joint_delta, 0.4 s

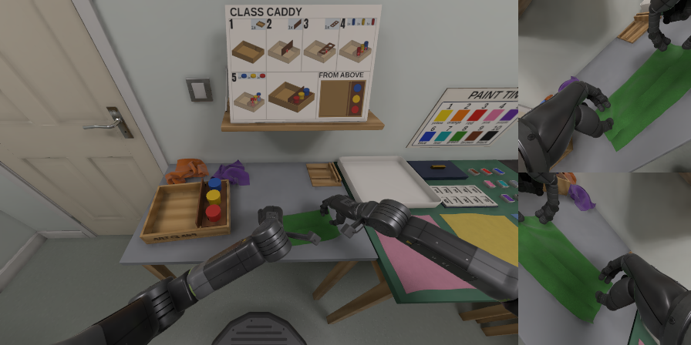R joints 25 63 -43 116 -137 44 -155, 445 -253 45, 13 6 -99, 90 42 14, 22, tips 15 28 124, 23 65 125, 6 66 125, -10 40 66, -21 39 59. L joints 28 5 -61 109 -12 -93 55, 406 -55 45, 14 -1 -99, -99 7 -14, 21, tips 15 -29 124, 23 -65 125, 6 -65 125, -10 -41 65, -21 -39 59. Torso joints 297. Base. Head 0 42. Camera 92 -3 612, 72 0 -70, 0 -100 0

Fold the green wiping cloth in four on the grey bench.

R541447479471493599513499t499500500i500500500m500499500r501500500l501500500 L508472530443536486495499t500502501i500499500m501499501r500500501l501500500 B500500500
